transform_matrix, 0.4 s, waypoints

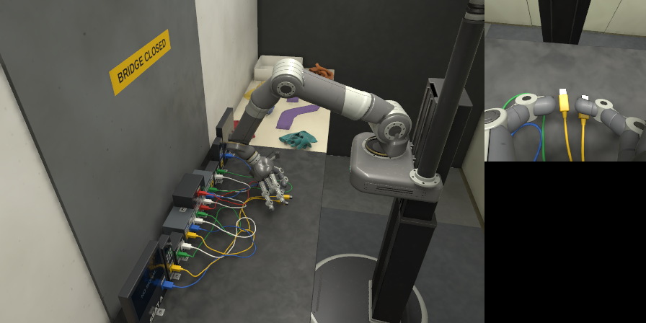R 410 11 48, -72 4 -69, 0 100 7, 25, tips 0 -25 158, 30 124 157, 0 23 160, -30 125 157. Camera 225 1206 1047, 24 -78 -58, -96 -27 -3
matrix: -0.696 -0.003 -0.718 0.410 -0.049 0.998 0.044 0.011 0.716 0.066 -0.695 0.048; gripper: 0.025; thumb: 0.000 -0.025 0.158; index: 0.030 0.124 0.157; middle: 0.000 0.023 0.160; ring: -0.030 0.125 0.157

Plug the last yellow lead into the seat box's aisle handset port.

matrix: -0.681 -0.041 -0.731 0.414 -0.118 0.992 0.054 0.015 0.722 0.123 -0.680 0.035; gripper: 0.026; middle: 0.000 0.024 0.161
